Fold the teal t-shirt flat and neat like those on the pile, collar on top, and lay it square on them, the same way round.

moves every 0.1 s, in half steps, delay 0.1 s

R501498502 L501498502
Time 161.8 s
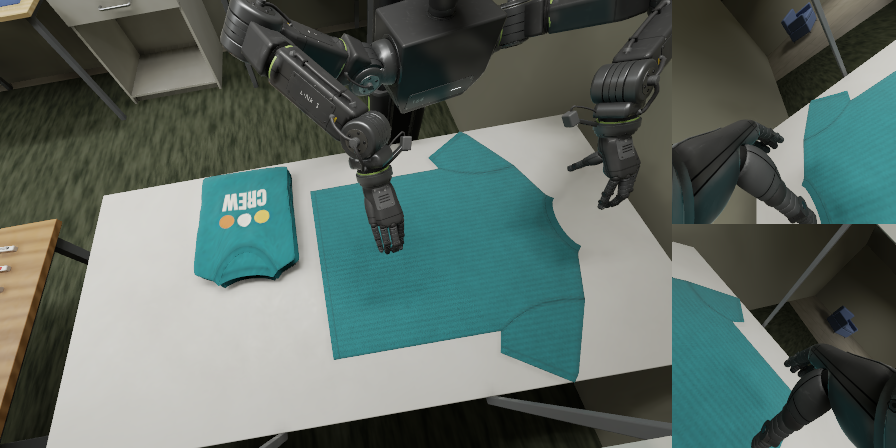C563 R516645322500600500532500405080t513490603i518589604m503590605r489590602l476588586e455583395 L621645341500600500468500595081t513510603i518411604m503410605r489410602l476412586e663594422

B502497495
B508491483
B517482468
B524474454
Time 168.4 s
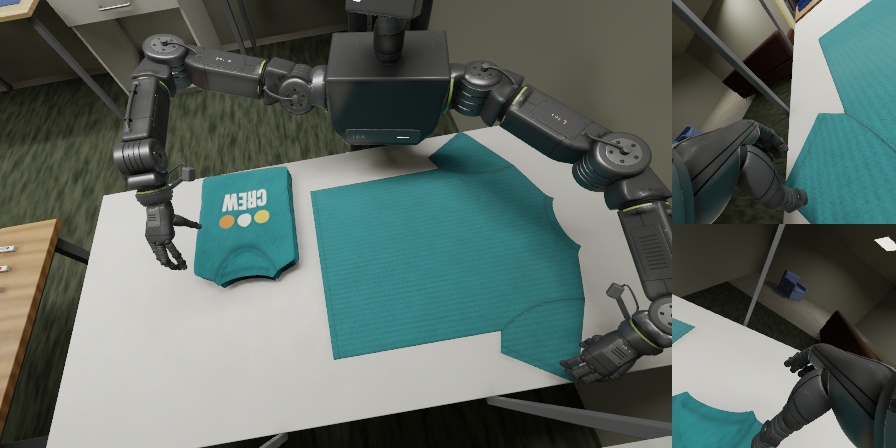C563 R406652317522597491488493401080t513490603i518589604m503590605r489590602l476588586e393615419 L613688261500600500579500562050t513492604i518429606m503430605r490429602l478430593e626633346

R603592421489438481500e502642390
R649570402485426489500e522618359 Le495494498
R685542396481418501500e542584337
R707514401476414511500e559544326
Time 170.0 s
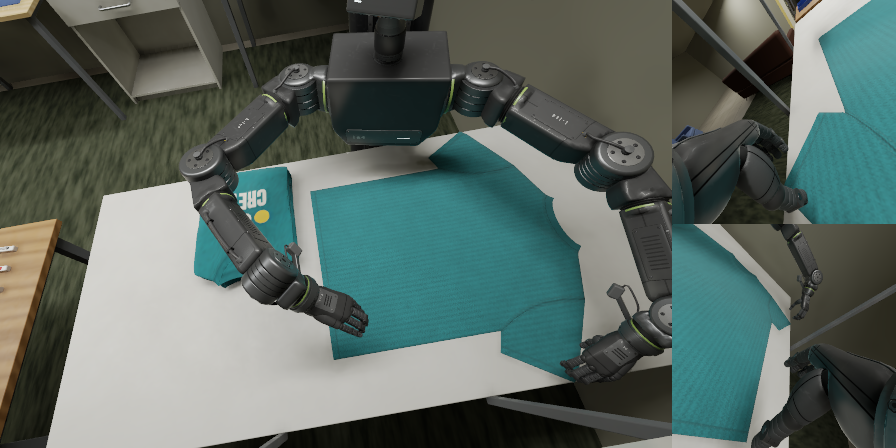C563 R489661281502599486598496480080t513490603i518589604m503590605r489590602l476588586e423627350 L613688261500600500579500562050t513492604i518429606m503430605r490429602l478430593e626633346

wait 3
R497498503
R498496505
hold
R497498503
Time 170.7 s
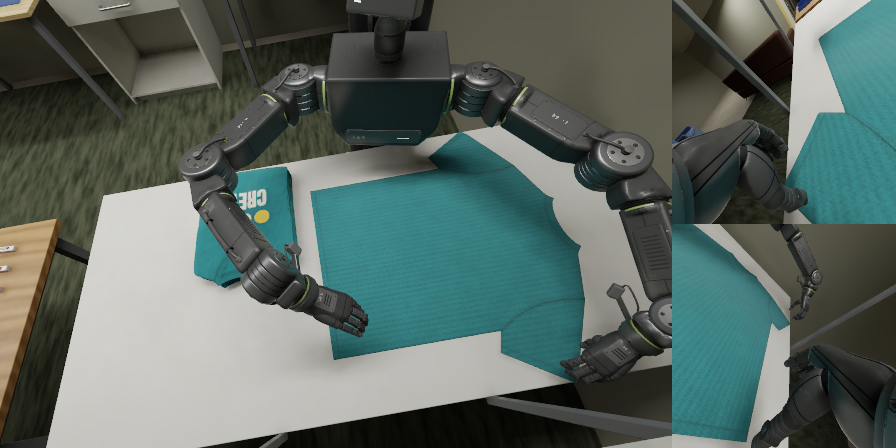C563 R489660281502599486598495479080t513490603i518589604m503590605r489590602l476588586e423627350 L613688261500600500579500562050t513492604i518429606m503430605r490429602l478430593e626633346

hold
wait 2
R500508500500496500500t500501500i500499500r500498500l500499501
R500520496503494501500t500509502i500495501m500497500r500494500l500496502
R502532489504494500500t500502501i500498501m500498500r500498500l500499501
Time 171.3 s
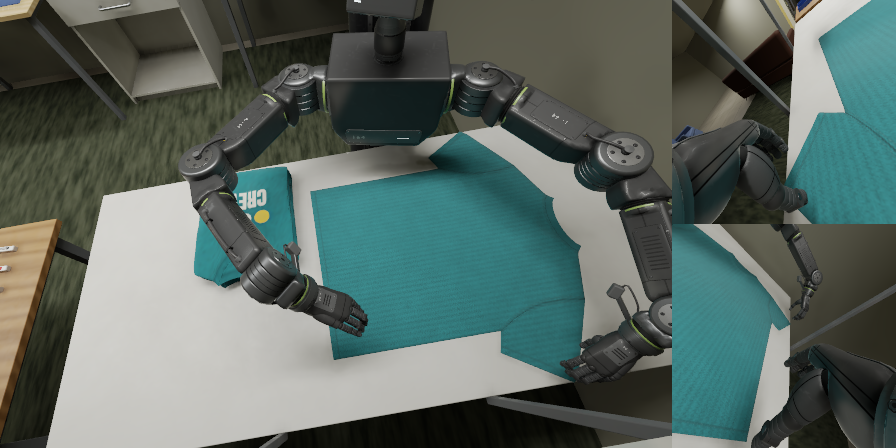C563 R488661281502599486598495480080t513490603i518589604m503590605r489590602l476588586e423627350 L613688261500600500579500562050t513492604i518429606m503430605r490429602l478430593e626633346

R502540482504494500500t500505501i500495501m500493500r500495500l500496502
R503546480507492502500t500505500i500494500m500495500r500495500l500495502
R503552480507490502500t500508500i500492500m500493500r500493500l501493503
R503556480507490502500t500504500i500496500m500495500l500494503
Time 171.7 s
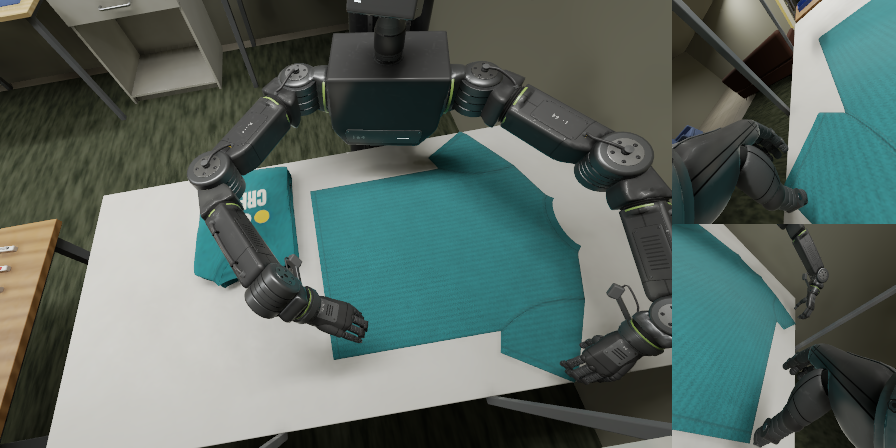C563 R489668278502599490599497484074t513496605i518582606m503584605r490583602l476583588e427631347 L613688261500600500579500562050t513492604i518429606m503430605r490429602l478430593e626633346

R502558478507490502500t500505500i500494500m500493500r500493500l500493503
R502556476507490502500t500504500m500489500r500495500l500493502
R502556478508490504500t500504500m500495500r500495500
R503550480505490502500t500504500i500496500m500495500r500495500
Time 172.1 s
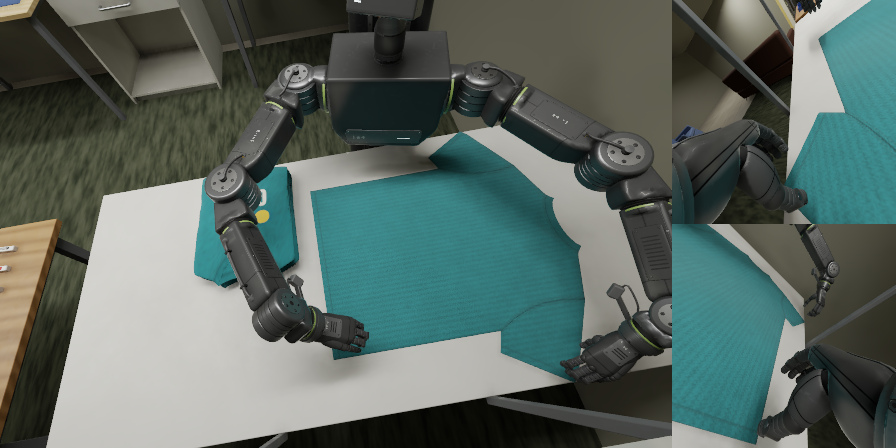C563 R490678273502600495600498490060t513503605i518575605m503576605r490576602l477574592e435636343 L613688261500600500579500562050t513492604i518429606m503430605r490429602l478430593e626633347

R504546482505492502500t500504500i500496500m500497500r500495500
R503538484503494501500t500504500
R502532489503494501500t500509500i500496500m500497500
Rt501521497i500489499m500494499
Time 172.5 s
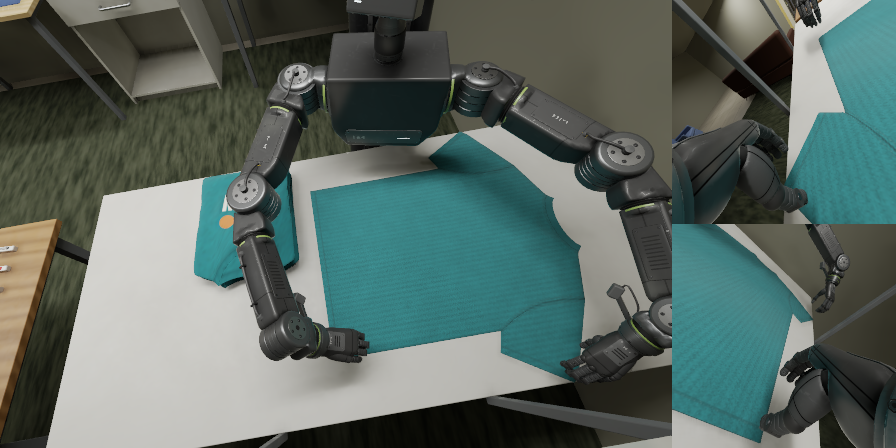C563 R490687270501600499600499496050t513507605i518571605m503570605r490570602l477572592e446640339 L613688261500600500579500562050t513492604i518429606m503430605r490429602l478430593e626633347

R498508501501498502500t500502500i500498500m500499500
Rt500494500i500503500m500502500
hold
Rm500502500
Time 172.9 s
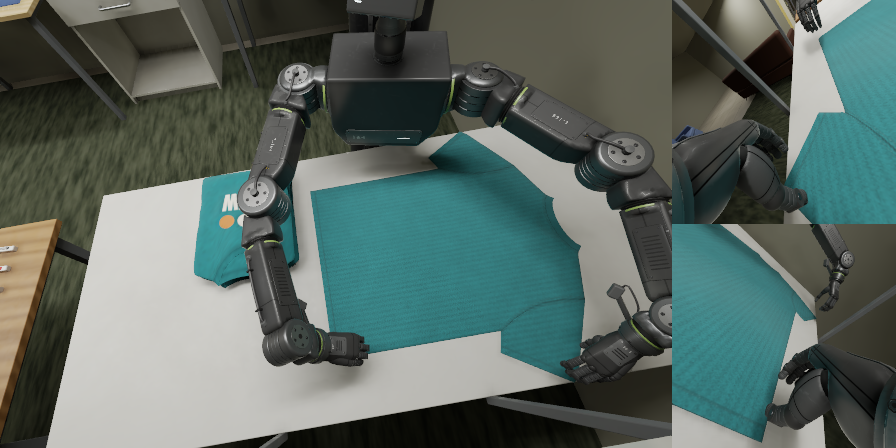C563 R491689269500600500600500498039t513515604i518566605m503568605r490570602l477572592e450641338 L613688261500600500579500562050t513492604i518429606m503430605r490429602l478430593e626633347

Ri500501500 L499500503
R499506503 L501510502
R500518500 L500520500
R500528500 L501532497
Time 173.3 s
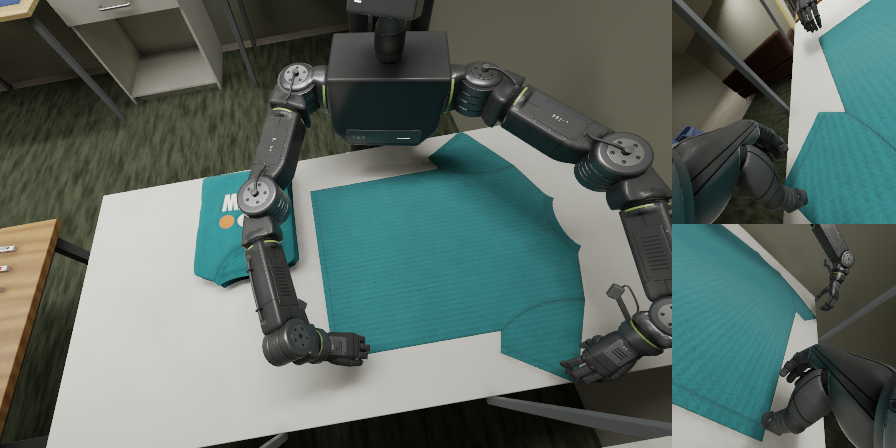C563 R490689268500600500600500498048t513509605i518570605m503570605r490570602l477572592e450641338 L613688261500600500579500562050t513492604i518429606m503430605r490429602l478430593e626633346

R500534500498502501500 L503538497
R500534500 L503538497
R498528501 L504532499
R499516503 L500518500
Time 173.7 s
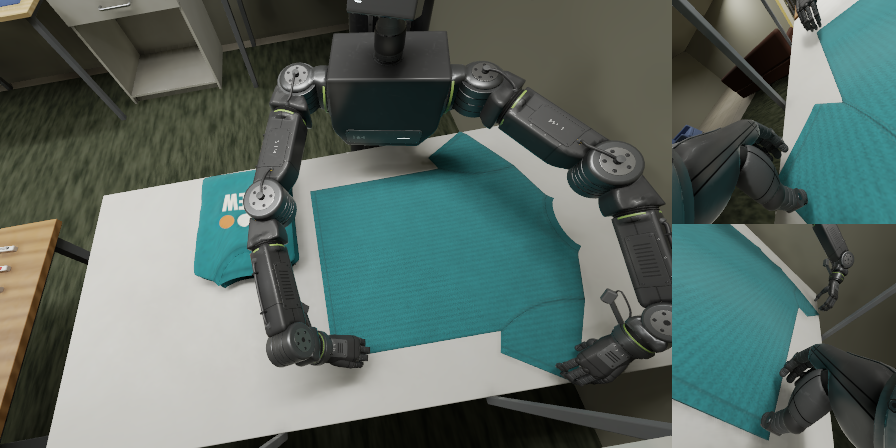C563 R491695268500600500600500497048t513509605i518570605m503570605r490570602l477572592e453643338 L614695260500600500579500562050t513492604i518429606m503430605r490429602l478430593e623637344

hold
L500500504
hold
hold
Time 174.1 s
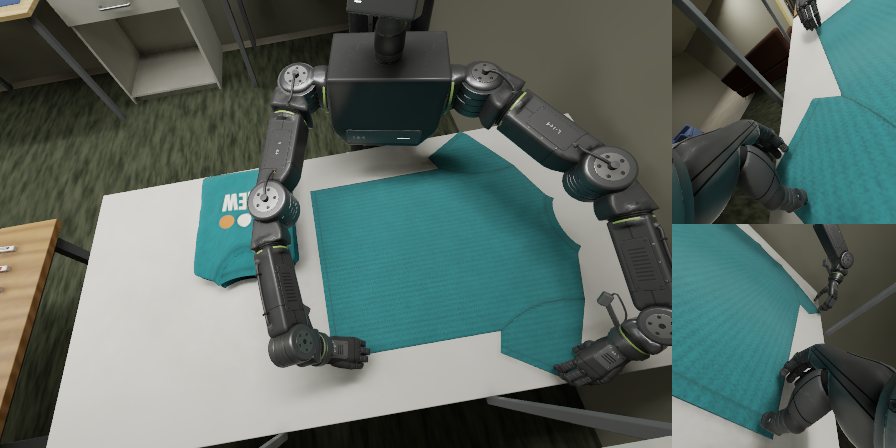C563 R491698267500600499600500497048t513509605i518570605m503570605r490570602l477572592e454644338 L615698260500600500579500562050t513492604i518429606m503430605r490429602l478430593e622638344

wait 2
R500498506 L497496503
hold
R498498507
hold
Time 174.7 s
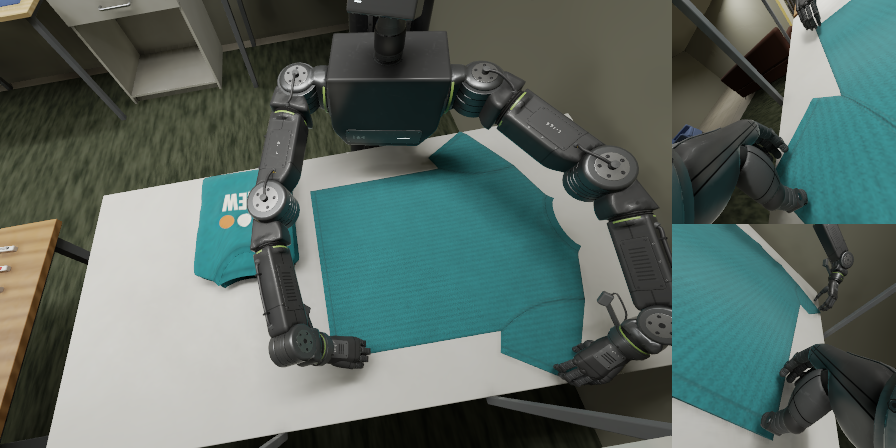C563 R491697267500600499600500497048t513509605i518570605m503570605r490570602l477572592e454645338 L615698260500600500579500562050t513492604i518429606m503430605r490429602l478430593e622638344

hold
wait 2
R500500504 L497500503
R500502504
R500504504 L497504503
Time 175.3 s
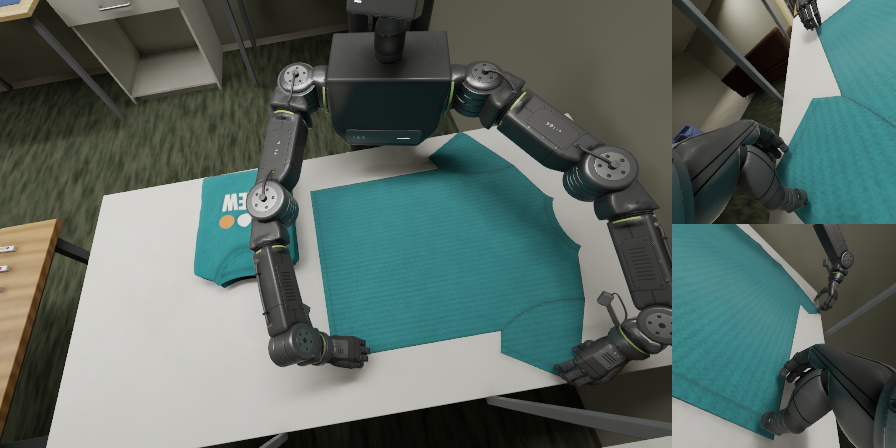C563 R491698268500600499600500497048t513509605i518570605m503570605r490570602l477572592e453645338 L615698260500600500579500562050t513492604i518429606m503430605r490429602l478430593e622638344

R498506505 L497506503
R498508505 L497508503
R498508505 L499508503
R498508505 L499508503
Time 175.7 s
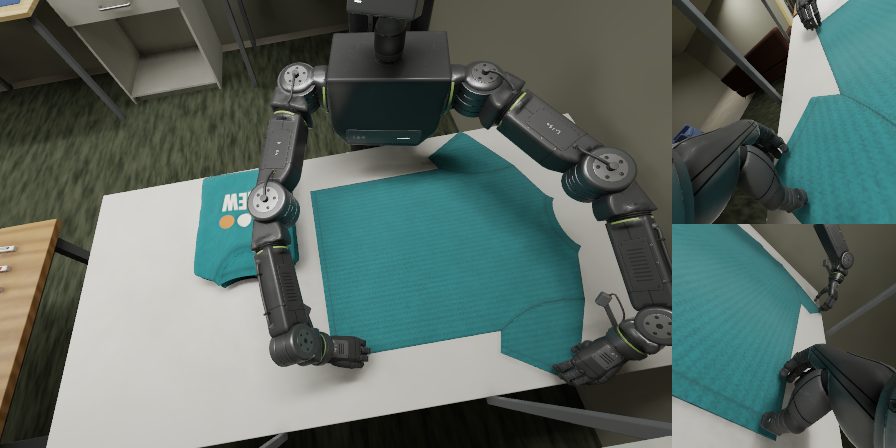C563 R491699268500600499600500497048t513509605i518570605m503570605r490570602l477572592e454645338 L614699260500600500579500562050t513492604i518429606m503430605r490429602l478430593e622639343

R500508504502500499500 L497508503
R500510504 L497506503
R500508504 L497506503
R498506505 L499506503
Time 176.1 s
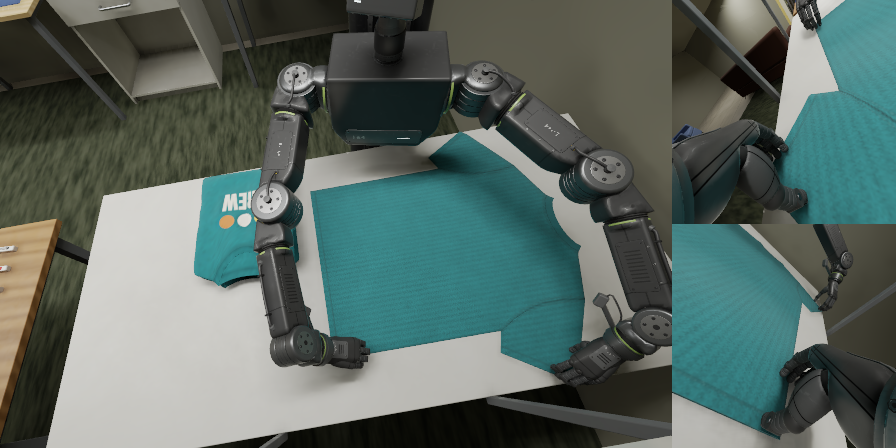C563 R491701268500600500600500497048t513509605i518570605m503570605r490570602l477572592e456646338 L615701260500600500579500562050t513492604i518429606m503430605r490429602l478430593e621640343

R498504505
R498498505 L497498503
Lm500499500
Lt499500500
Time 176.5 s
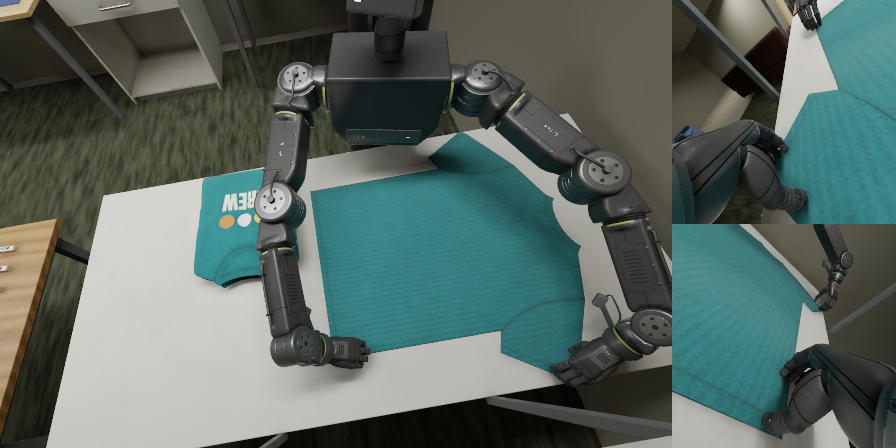C563 R491701268500600500600500497048t513509604i517570605m503570605r490570602l477572592e458646338 L614701260500600500579500562050t513492604i518430606m503430605r490429602l478430593e621641343

Lt499499500
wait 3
R498500505 Li500499499m500499501l499498499
R498502505t499500500 L499500503l499497499
L499502503
R500504504
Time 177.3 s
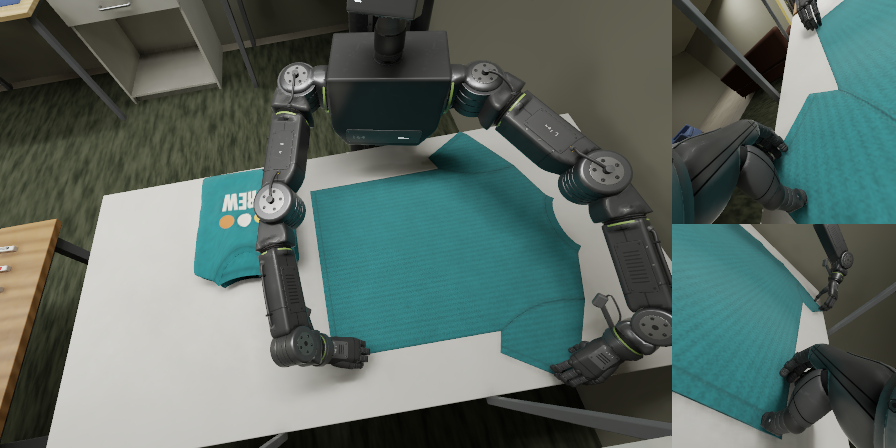C563 R491701268500600500600500497048t513509604i518570605m503570605r490570602l477572592e457646338 L615701260500600500579500562050t512492604i518429605m504429605r490429602l477430593e621641343

hold
L497504503i500501501
hold
Rt500501500i500499500m500499500r500499500 Lt500498500i500502500m500501500r500501500l500495499
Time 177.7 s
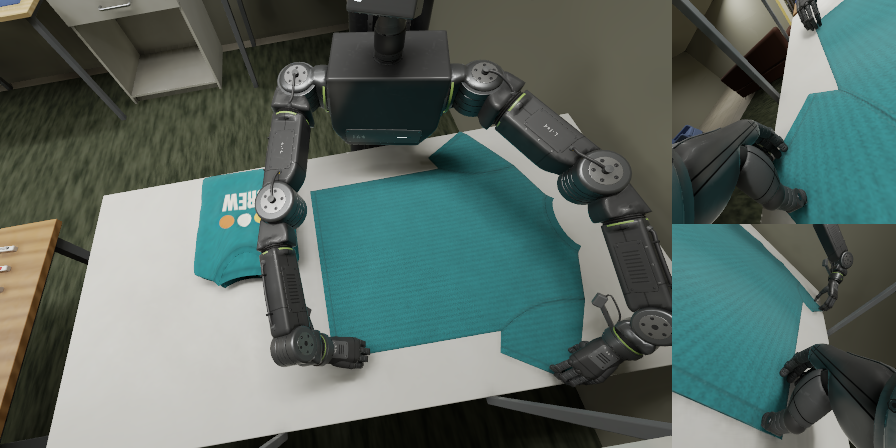C563 R491701268500600500600500497048t512509604i517570605m503570605r490570602l477572592e458646338 L614701260500600500579500562050t512492604i518429605m503429605r490429602l477430593e621641343

R500504504t501508500i500496500m500498500r500494500l500494500 L500504504t501493500i500504500r500506500l500501499
R500504506t501519497i500490499m500495499 Lt501483498i500509499m500504499l500504499
R503504507t503533492i500483498m500491499 L501502508t502470493i500515498m500509499r500506500l499506499
R504504509t504539485i500477495m500487498r500496500l500496500 Lt504460485i499522495m500514497r500505500l499505498
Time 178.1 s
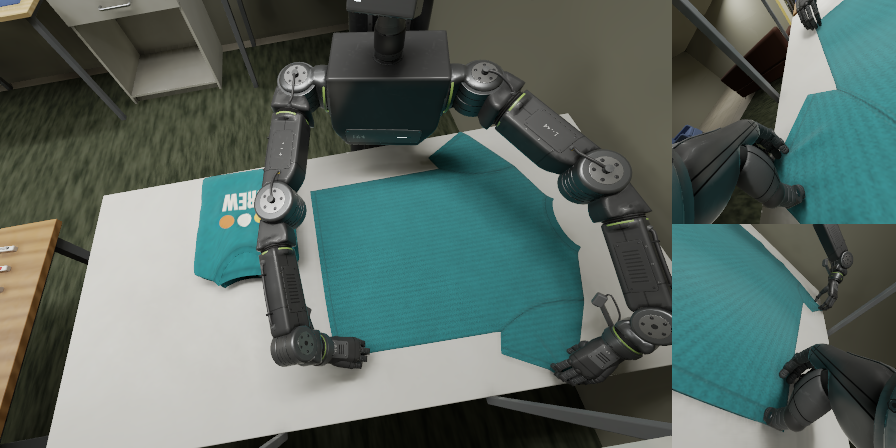C563 R491701268500600500600500497034t513519604i517565605m503567605r490565602l477567592e458646338 L615701260500600500579500562037t513483604i518435605m503432605r490434602l478433593e621641343

R504504509t503527489m500488498r500493500l500493500 L501502508t503471488i499519496m500513498r500507500l499506499
Rt501509497i500489498m500491499r500491500l500491500 L499502509t501489496i500511498r500508500l500507500
R502502510t500501501i499493499m500496500r500494500l500494500 L499500509t500500501i500505499m500503500r500505500l500505500
R504504509t499492504i499498500m500499501r500499500l500499500 L499502509t499510505i501500500m500500501r500502500l500501500
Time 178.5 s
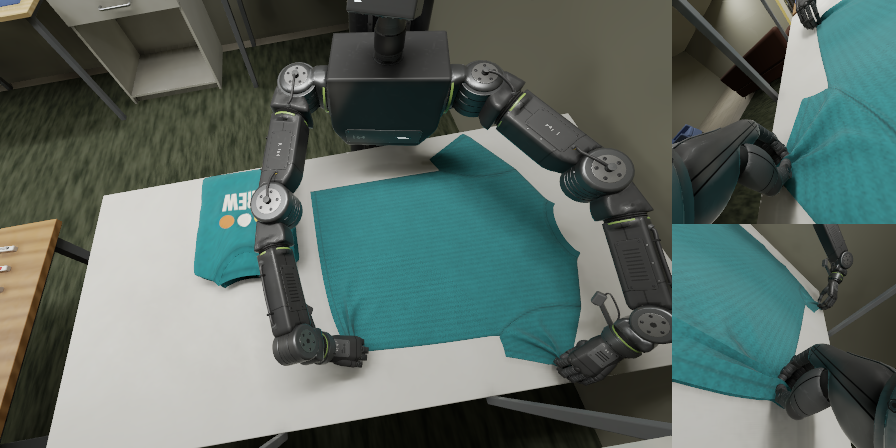C563 R492702268500600500600500497002t515541598i518554604m503556604r490557602l477559592e455647338 L615702261500600500579500562000t515458597i517448603m503445603r490442602l477440592e622641344

R504504509t498482506i500504501m500504501r500503500l500503500 L501502508t498521507i500493501m500496502r500497500l500497500
R503504507t498483505i500503501m500502501r500501500l500501500 L501502508t498520507i500494502m500498502r500499500l500499500
R503504507t499483504i501505502m500503501r500501500l500501500 L501502508t498519505i500493503m500497503r500499500
R503506507t499491502m500501501r500498500l500498500 L501504508t499512503m500498502r500501500
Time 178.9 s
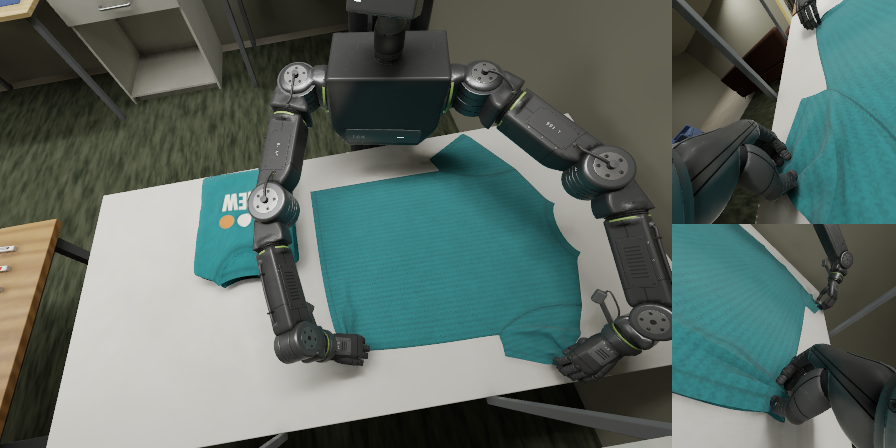C563 R492702269500600500600500497017t513527603i517555604m503557605r490558602l477560592e454647338 L615702262500600500579500562016t513472603i517443605m503443604r490441602l477439592e623640345

R503506507t500500501i500501500r500495500l500495500 L501506508t500503501i500499500m500499500r500505500l500504500
R503506507t501510498i500497499m500498499 L501506508t501491498i500505498m500503499r500506500l500505500
R503506507t503523492i500490497m500494498r500496500 L501506508t502480494i500511497m500506498
R505506507t505534483i499484494m500491496 L501506508t504470486i500517495m500509497
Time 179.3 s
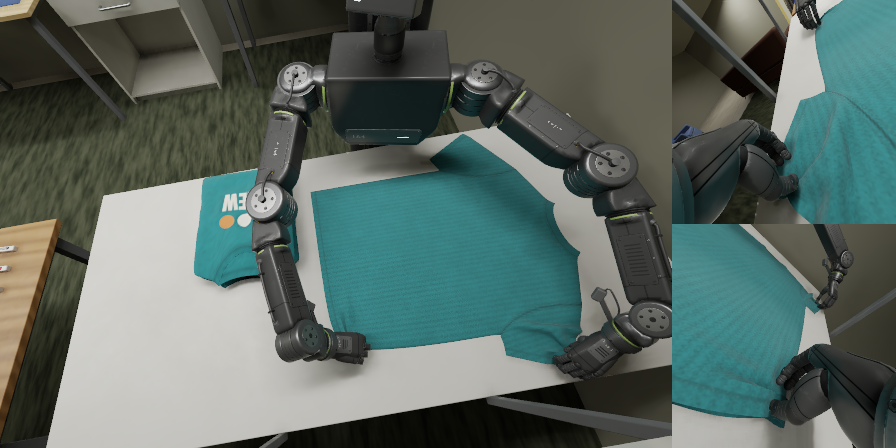C563 R493702270500600500600500497016t512527604i518554604m503557605r490554602l476555592e452647339 L615701263500600500579500562016t512472603i517444605m503443605r490446602l476444592e625640346

R505504507t505531482i499483493m500490497l500498500 L500504506t505470482i500517493m500509496
R503502507i499484494r500498500 L499500509t504476485i499515494m501508498r500502500l500502500
R501502508l500498500 L499502509i499516494l500503500
R503504507t505525484i501483493m501492497r500497500l501498500 L499502509m501507498r500502500
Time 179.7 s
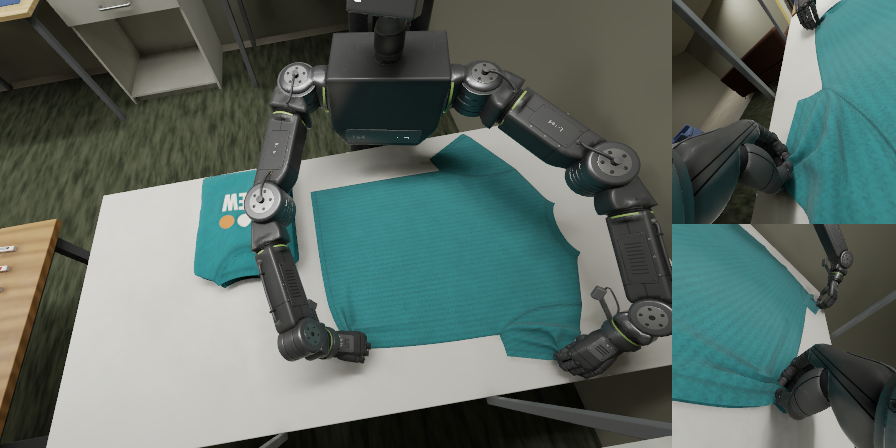C563 R494702271500600500600500497000t512538600i516551603m503552603r490552602l476553592e451648339 L616702264500600500579500562000t514459599i517448604m503449603r490448602l476446592e626640347

R503504507t506526483i501482493r500497500l501497500 L501504508t504476485i500519493m500508497r500503500l500503500
R503504507t505527483m501491497 L501504508t504476484m500509497
R503506507t504527483 L501504508i500520492l501502500
R503506507i496482492r500499500l500499500 L501506508t505475483i501521491m500510496r500502500l501502500
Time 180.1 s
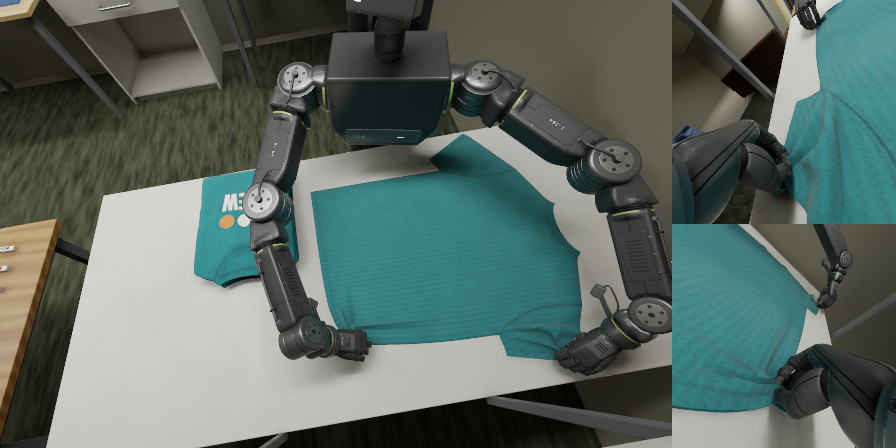C563 R494702272500600500600500497000t514538601i521550604m504552604r490549602l477550592e450648339 L616702265500600500579500562000t513459600i515447604m503449604r490451602l476449592e627640348

Rt504528482i496481492m500489496r500498500l500499500
R502506506
Rl500499500 L500504504i500522491l500501500
Rt505529481i498480491l500499500
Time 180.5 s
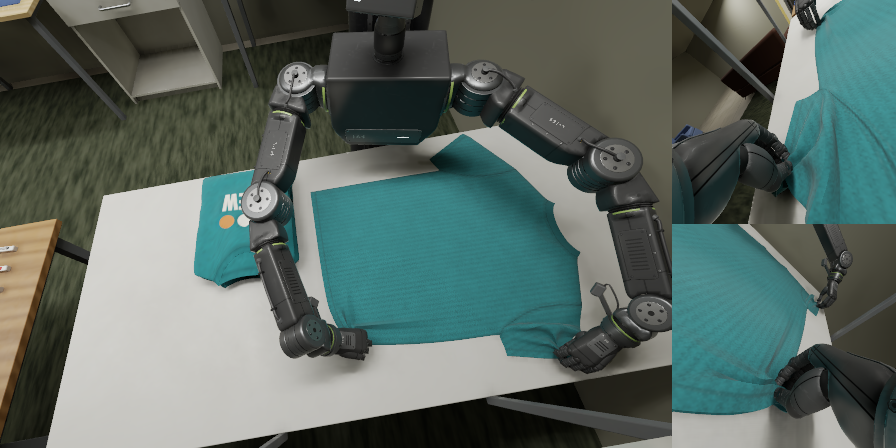C563 R495702272500600500600500497000t514538601i519550604m503552604r490547603l477549592e449648340 L616702265500600499578501562000t514458600i517447605m502450604r490453602l477451592e627640349

Ri498480491m501489496r500499500
Rl500499500 L501506502r500501500
Rt506529481
Ri501479491
R499506503
Rm500489495
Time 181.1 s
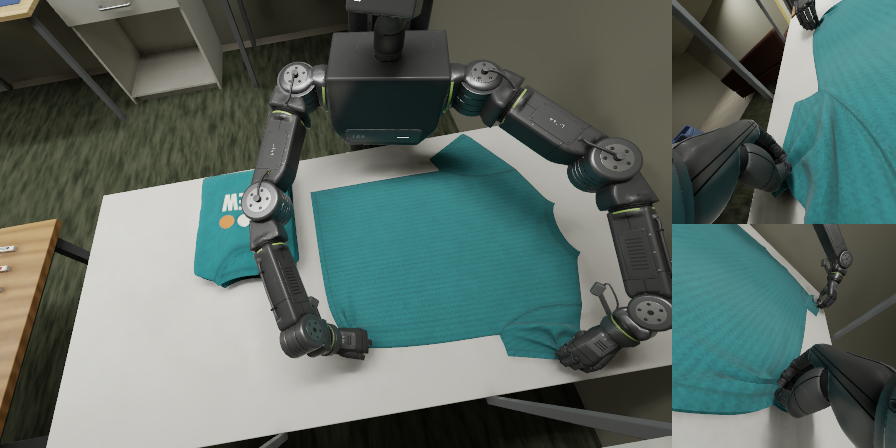C563 R495702272500600500600500497000t512538601i516550605m504551605r490546603l477548592e449648340 L616702266500600500579501562000t512459600i513447605m502451604r490454602l477451592e628640349

Ri501479490r500499500l500499500
hold
R499502503498498501500 L501498502499502498500
R500498504496498500500 L500488504
R500494506494498500500 L499478509495504498500
R499488509494498500500 L497466514494504496500
R498482511491498499500 L496458517492506496500t506474483
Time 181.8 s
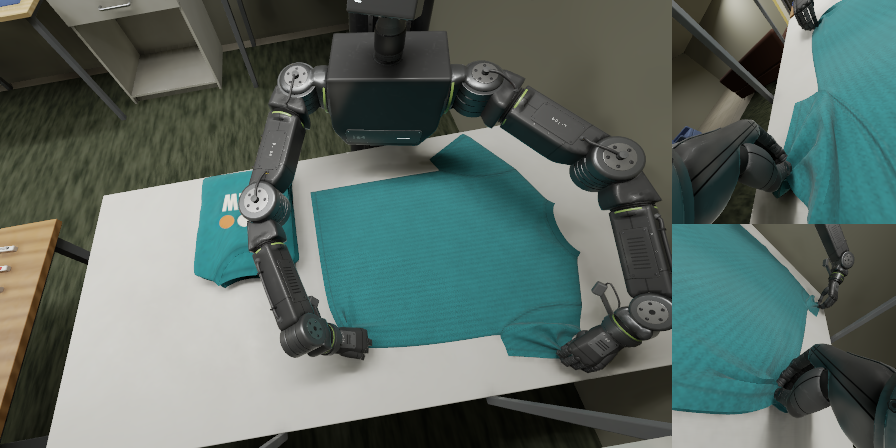C563 R495701272500600498600500498000t513538601i517550605m504551605r490546603l477547592e447648340 L616700266500600499579500561000t512459600i513447605m502451604r490454602l477451592e629639350

R498478511491498499500t506530480 L494452519492508496500
R496478512491496499500 L496452523492508496500t506474482m502509496l500501500
R497476514491496499500m500488495 L493450528490508495500i504523490
R496476517489496500500i500478490 L493448533490508495500r500501500
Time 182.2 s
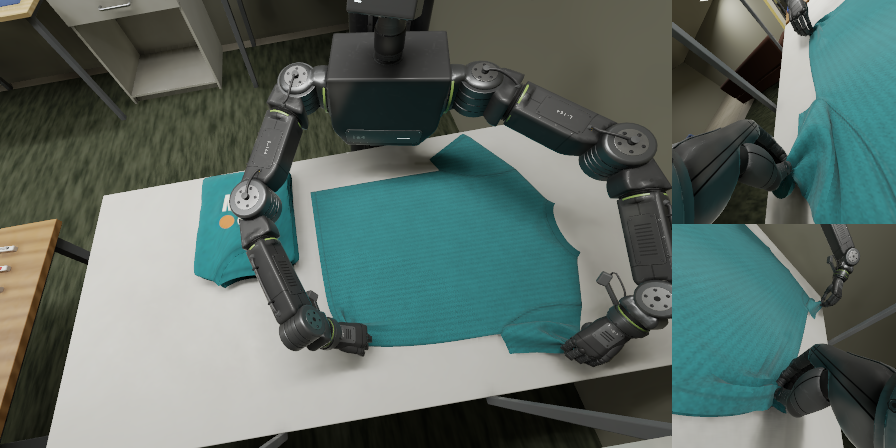C563 R495698274500600493600500499000t513538601i517550605m504551605r490545603l477547592e442647342 L616693268503600494582501557000t512458600i513447605m503451604r490454602l477452592e634635355

R496474518487496499500 L492446537490510495500
R495474521487496499500 L493444543490510495500m500510496
R496474523487496499500l500499500 L490446548490510495500
R495476526487496500500r500499500 L490448553490512495500
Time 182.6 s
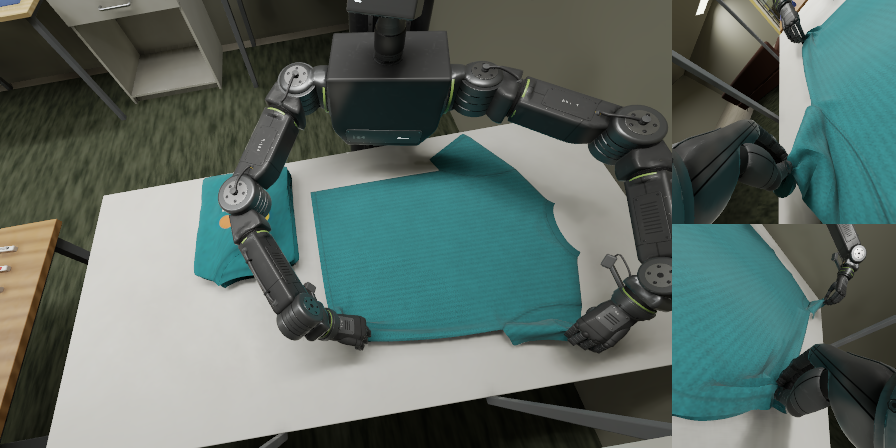C563 R495694276501599486600500502000t513538602i517550605m503551605r490545603l477547592e435646344 L615684274506599487585502553000t513458600i514447605m504450604r490454602l477452592e639632364

R495478527487494500500 L490450559487512494500i502524490
R494480530487494499500 L490454566487512494500t505474481
R495480532487494499500 L488458571487512494500l500501500
R494482534487494499500e463490522 L487462573489512493500t503474481m501508496r500501500
